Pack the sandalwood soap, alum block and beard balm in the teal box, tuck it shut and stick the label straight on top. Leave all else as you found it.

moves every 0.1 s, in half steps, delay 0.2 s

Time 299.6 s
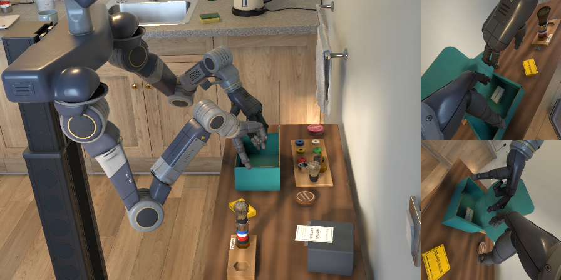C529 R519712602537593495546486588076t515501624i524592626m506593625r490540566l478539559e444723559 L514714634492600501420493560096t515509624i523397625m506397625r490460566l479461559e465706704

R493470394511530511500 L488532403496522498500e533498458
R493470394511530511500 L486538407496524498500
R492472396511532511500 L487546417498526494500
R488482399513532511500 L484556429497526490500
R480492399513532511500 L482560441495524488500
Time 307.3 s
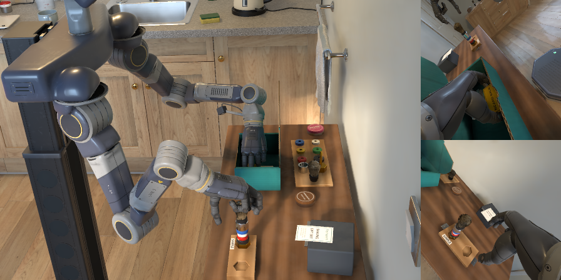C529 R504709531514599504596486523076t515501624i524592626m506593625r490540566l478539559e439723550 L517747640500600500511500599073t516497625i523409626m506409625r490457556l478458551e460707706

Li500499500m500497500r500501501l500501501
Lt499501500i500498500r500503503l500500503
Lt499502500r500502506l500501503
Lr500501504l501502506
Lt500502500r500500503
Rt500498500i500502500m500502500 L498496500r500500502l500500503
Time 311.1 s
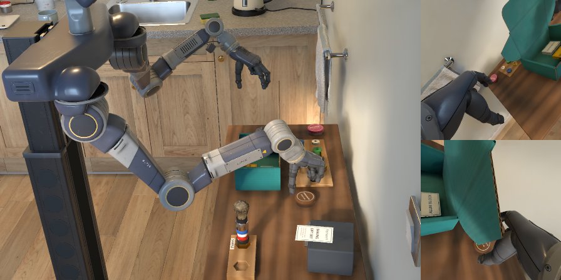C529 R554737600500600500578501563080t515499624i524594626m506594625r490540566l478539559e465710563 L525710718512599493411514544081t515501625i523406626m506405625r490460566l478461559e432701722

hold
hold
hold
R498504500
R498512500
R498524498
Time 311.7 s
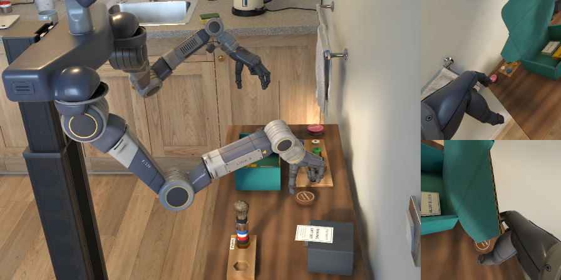C529 R554737600500600500578501563080t515499624i524594626m506594625r490540566l478539559e465710563 L525710718512599493411514544081t515501625i523406626m506405625r490460566l478461559e432701721

R500534498t500504500i500497500m500496500
R500538498502500498500i500499500m500498500
R500534498t500508501i500497500m500496500r500500498l501500498
R498524498t500501500i500500499m500499500r500500501l501500500
R498512498t500504500i500498500m500497500r499500500
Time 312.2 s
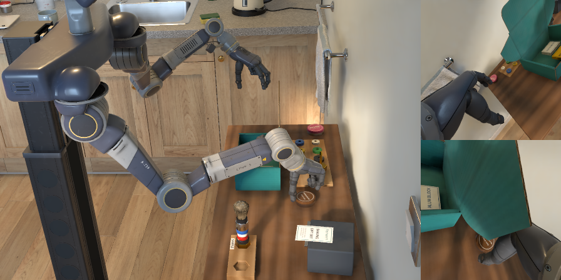C529 R555744600500600500578500563075t515502624i524592626m506592625r490540566l478539559e463712563 L525710718512599493411514544081t515501625i523406626m506405625r490460566l478461559e432701721

R498506498500498500500t500498500i500499500m501500500r500500501
Rm500499500
hold
Rt500502500i500496500m500496500
Ri500495500m500495500
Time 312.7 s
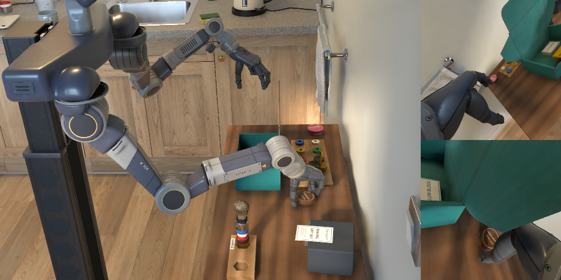C529 R555748600500600500577500563071t515503625i524590625m506590625r490540566l479539559e463712563 L525710718512599493411514544081t515501625i523406626m506405625r490460566l478461559e432701721

Ri500495500m500495500
Rt500503500i500495500m500495500
Ri500495500m500495500
Rt500503500i500495500m500495500
Rt500503500i500495500m500495500
Rt500503500i500495500m500495500
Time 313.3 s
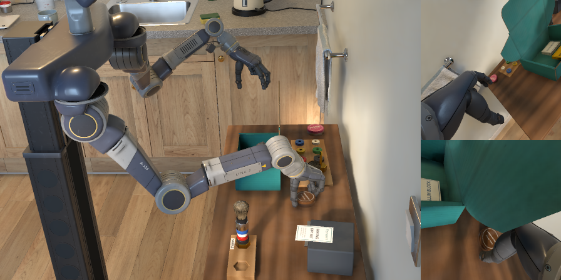C529 R555748600500600500577500563060t515507625i524582625m506582626r490540566l479539559e463712563 L525710718512599493411514544081t515501625i523406626m506405625r490460566l478461559e432701721

Rt500499500i500495500m500499500
Ri500499500m500499500
Rt500505500i500499500m500497499r500500499
Rt500511499i500498499m500495498r500500497l500500498
Rt500513499i500496499m500494498
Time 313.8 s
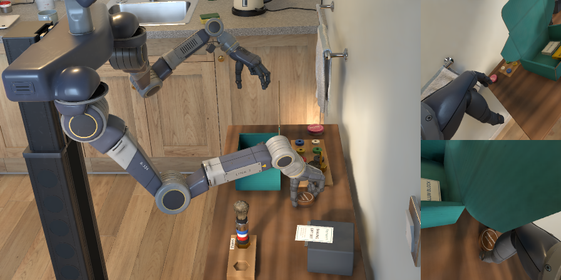C529 R555748600500600500577500563055t515507625i524577625m506578626r490540566l479539559e463712563 L525710718512599493411514544081t515501625i523406626m506405625r490460566l478461559e432701721

Rt500511499r500500497l501500497
Rt500512499i499493500m500492499r500500497
Rr500500497l501500498
Rr500500497l500500498
R498496500
R498486498t501512499i499495499r500501497l500500498
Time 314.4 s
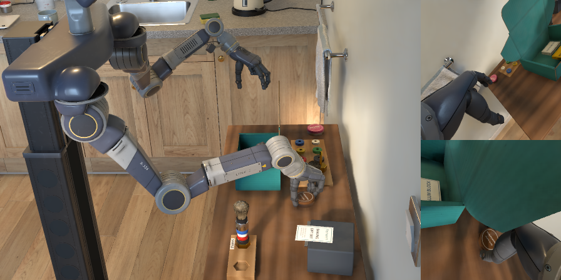C529 R555748600500600500577500563052t515510624i524576625m506577625r490540561l479539556e463712563 L525710718512599493411514544081t515501625i523406626m506405625r490460566l478461559e432701721

R496474496
R487460491500504500500
R475450484500508500500t500513499m500494498r499501499l500501499
R452452467500514500500
R433458452500522500500
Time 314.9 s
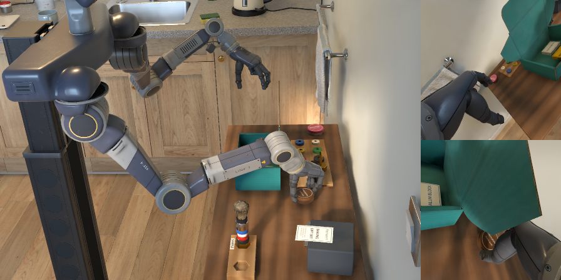C529 R554745599500600500577500563052t516509624i523575625m506576625r491541558l479540553e463712563 L525710718512599493411514544081t515501625i523406626m506405625r490460566l478461559e432701721

R422466445500526500500m500494499r500501499l500501499
R419468447500526500500
R418468465500526498500
R421468489500528498500
R426470527500530496500
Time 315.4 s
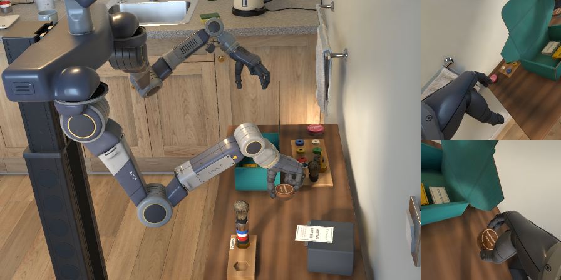C529 R537732587501600500589499546052t515509624i523576625m506576625r490542556l478541551e449721560 L525709718512599493411514544081t515501625i523406626m506405625r490460566l478461559e432701721

R429470557500530492500
R434470572501530492500
R443472578502528494500
R463482582500524496500
R486490589500520500500
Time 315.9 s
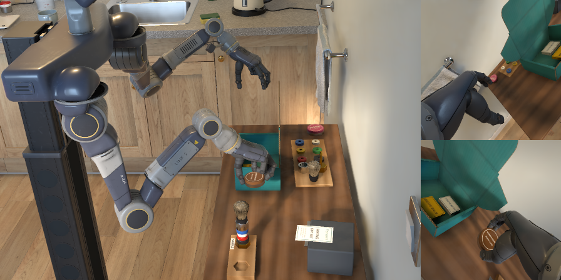C529 R518724596508600500598492520052t515509624i523576625m506576625r490542556l478541551e436725562 L525710718512599493411514544081t515501625i523406626m506405625r490460566l478461559e432701721

R506498596502514504500
R518502599502510506500
R522506599502510506500
R522504599502510504500
R522504599502510504500
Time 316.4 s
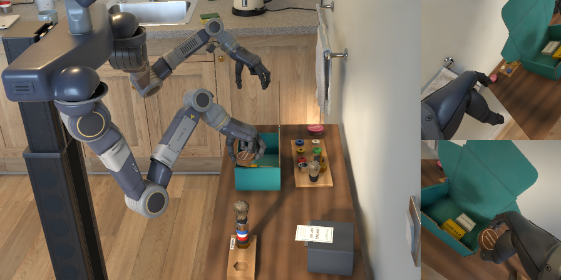C529 R515722621507600499600493503052t515509624i523576625m506576625r490542556l478541551e446721572 L525710718512599493411514544081t515501625i523406626m506405625r490460566l478461559e432701721

R522504599502508506500
R522504595502508506500
R519504587502508504500
R514502563502506502500
R506500538502504502500
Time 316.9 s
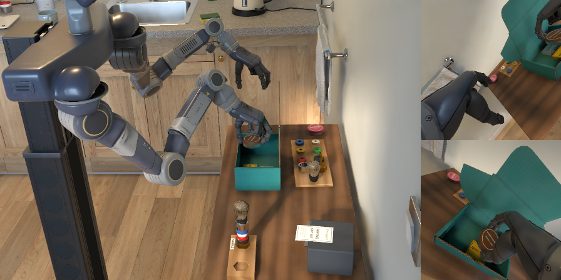C529 R522724649502600499600498493052t515509624i523576625m506576625r490542556l478541551e458708590 L525710718512599493411514544081t515501625i523406626m506405625r490460566l478461559e432701721

R503500516
hold
hold
hold
R498510498
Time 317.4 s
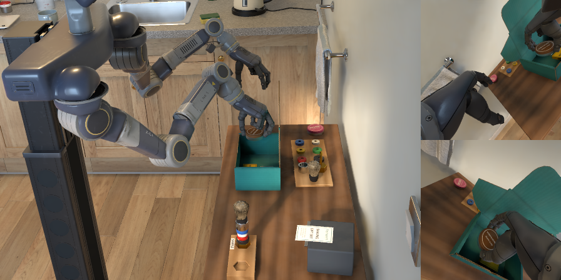C529 R524724659500600500600500490052t515509624i523576625m506576625r490542556l478541551e460702598 L525710718512599493411514544081t515501625i523406626m506405625r490460566l478461559e432701721

R498524498
R498546498
R498562500
R498568500500502498500
R498564500
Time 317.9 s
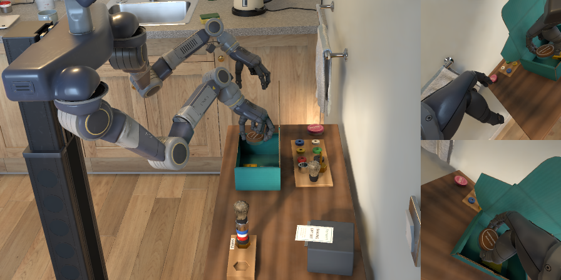C529 R524730659500600500600500490052t515509624i523576625m506576625r490542556l478541551e459703596 L525710718512599493411514544081t515501625i523406626m506405625r490460566l478461559e432701721

R498550500
R498536498
R498522498
R498510498t501509500i500496499m500495499r500501500
R498504498t500503500i500499500m500498500r500501500
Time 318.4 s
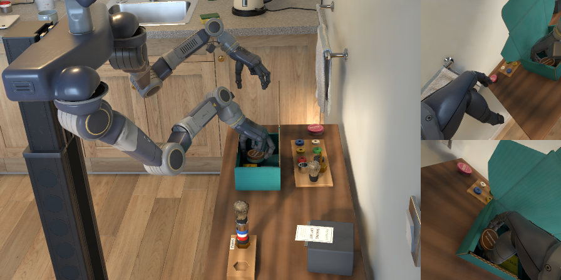C529 R524746659501600500599499489052t515509624i523576625m506576625r490542556l478541551e456706595 L525710718512599493411514544081t515501625i523406626m506405625r490460566l478461559e432701721

R498500498t500499500i500501500m500501500r500499500
Rt500498500i500502500m500502500r500499500
Rt500497500i500503500m500504500
Rt500496500i500504500m500504500
Rt500497500i500508500m500508500r500500503l500500503
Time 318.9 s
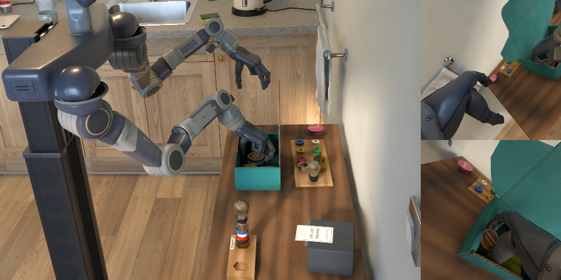C529 R524747659501600500599499489056t515507624i524578625m506578626r490542556l478541551e456707595 L525710718512599493411514544081t515501625i523406626m506405625r490460566l478461559e432701721

Rt500501500m500506500r500499504l500499503
Rt500503500r500499507l501498506
hold
Rr500499504l500500503
Rr500500502l500500502
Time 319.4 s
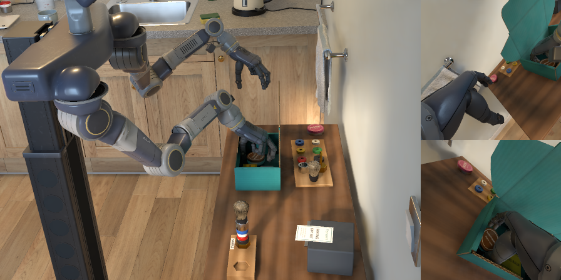C529 R524747659501600500599499489065t515506624i524586625m506586626r490541562l479540556e456707595 L525710718512599493411514544081t515501625i523406626m506405625r490460566l478461559e432701721

Rr500500502
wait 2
R498484498
R498464498
R498436498
R496412498
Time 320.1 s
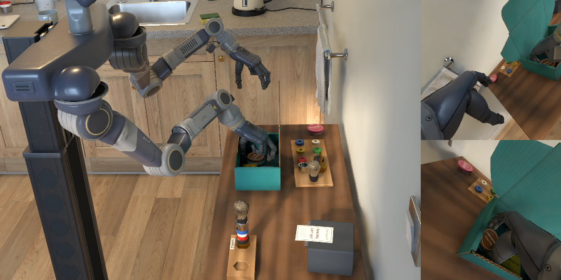C529 R524747659501600500599499489064t515507624i524586625m506586626r490540566l479539559e456707595 L525710718512599493411514544081t515501625i523406626m506405625r490460566l478461559e432701721

R492400499
R486400499
R470410502
R454426505
R456450503
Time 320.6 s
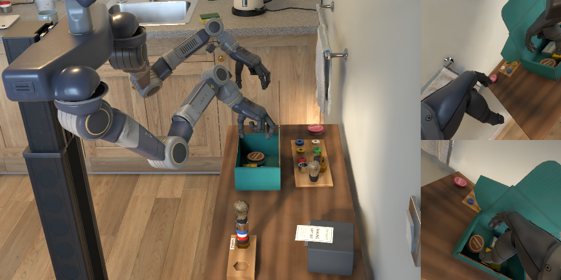C529 R523724659501600500599499489064t515507624i524586625m506586626r490540566l479539559e459702598 L525710718512599493411514544081t515501625i523406626m506405625r490460566l478461559e432701721

R468470500
R482486501
hold
R498500498
hold
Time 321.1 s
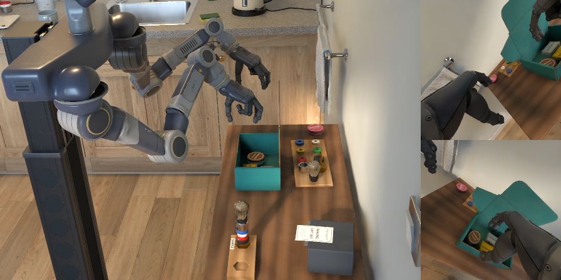C529 R514712660501600500599499489064t515507624i524586625m506586626r490540566l479539559e459700601 L525710718512599493411514544081t515501625i523406626m506405625r490460566l478461559e432701721

hold
B493503500
B481508500
B468513500
B458517501
B450521501
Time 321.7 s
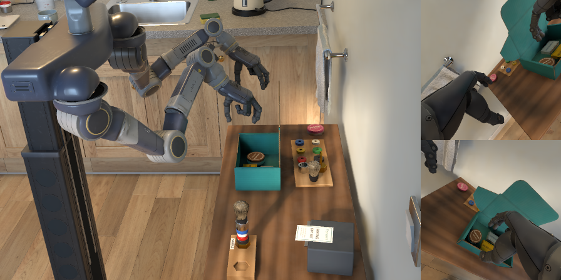C529 R512712661500600500599500489064t515507624i524586625m506586626r490540566l479539559e455700603 L523710719512599494411513544081t515501625i523406626m506405625r490460566l478461559e429701723

R496498498500500500500 B445523500
B444524500
B446522500
B452520500
B461516500
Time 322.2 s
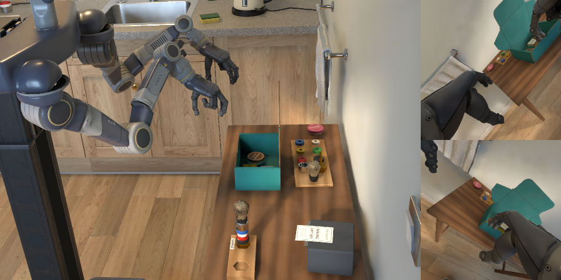C529 R485712677500600500599499489064t515507624i524586625m506586626r490540566l479539559e430700617 L496709734512599493411514544081t515501625i523406626m506405625r490460566l478461559e403701738

B472512501
B484507501
hold
hold
hold
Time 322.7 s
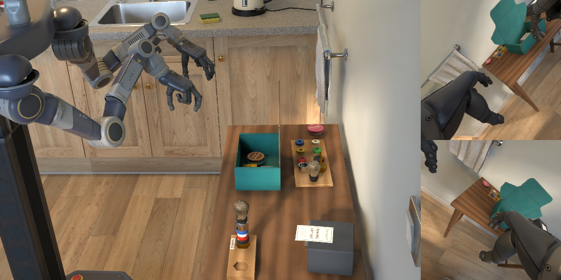C529 R466712687501600500599499490064t515507624i524586625m506586626r490540566l479539559e412700627 L477709744513599493411514543081t515501625i523406626m506405625r490460566l478461559e385701748

hold
hold
hold
hold
hold
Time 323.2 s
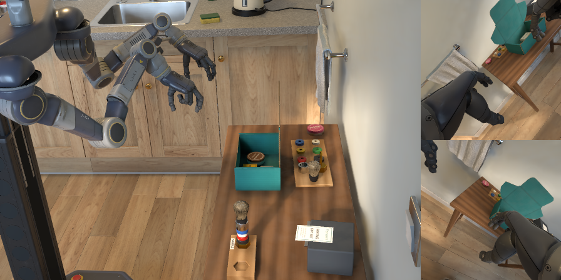C529 R467712687500600500599500490064t515507624i524586625m506586626r490540566l479539559e412700627 L478710744512599493411514543081t515501625i523406626m506405625r490460566l478461559e385701748

hold
hold
R496502498 L496500498
R496512498e500512502 L496512498e500514500
R498526498e500528502 L498528498e502530502
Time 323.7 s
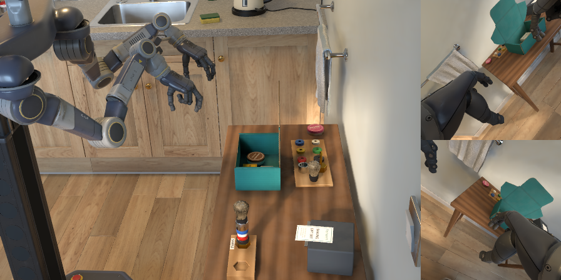C529 R467712687500600500599500490064t515507624i524586625m506586626r490540566l479539559e412700627 L478710744512599493411514543081t515501625i523406626m506405625r490460566l478461559e385701748

R498542498e500540502 L500540498e502542500
R498550500e498544498 L500550498e500546496
R498550498e498544498 L498548498e498546496
R498540498e500540500 L496540498e500542500
R498536498e502538502 L496536498e502540502
